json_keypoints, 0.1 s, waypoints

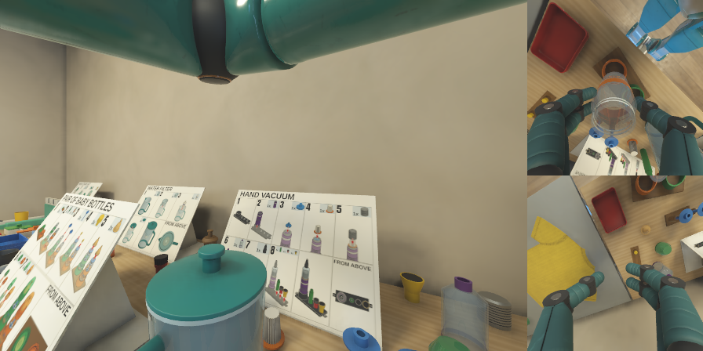R 449 -284 1107, 1 0 -100, 36 93 0, 30, tips 0 -24 145, 12 23 147, -12 23 147. L 295 -79 963, 3 1 -100, -60 80 -1, 50, tips 0 34 145, 12 -33 146, -12 -33 147. Base. Head 28 0. Camera 187 41 1096, 88 47 0, 47 -88 0
{"right": {"points": [448.3, -283.7, 1227.3, 439.9, -306.8, 1107.2, 457.9, -260.4, 1107.3], "thumb": [0.0, -24.0, 145.4], "index": [11.5, 22.9, 146.8], "middle": [-11.5, 22.9, 146.8]}, "left": {"points": [291.3, -80.8, 1083.2, 273.8, -51.1, 963.1, 315.6, -107.0, 963.5], "thumb": [0.0, 33.7, 145.3], "index": [11.5, -33.0, 146.5], "middle": [-11.5, -33.4, 146.6]}, "base": [0.0, 0.0, 0.000], "head": [0.494, 0.000]}

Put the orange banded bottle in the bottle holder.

{"right": {"points": [447.7, -281.4, 1228.4, 439.6, -305.1, 1108.4, 457.4, -258.5, 1108.4], "thumb": [0.0, -24.3, 145.5], "index": [11.5, 23.1, 147.0], "middle": [-11.5, 23.1, 147.0]}, "left": {"points": [291.4, -79.5, 1083.3, 278.2, -56.2, 963.1, 311.8, -100.0, 963.6], "thumb": [0.0, 17.2, 141.5], "index": [11.5, -20.5, 143.8], "middle": [-11.5, -19.9, 143.9]}, "base": [0.3, -7.6, 0.000], "head": [0.494, -0.008]}
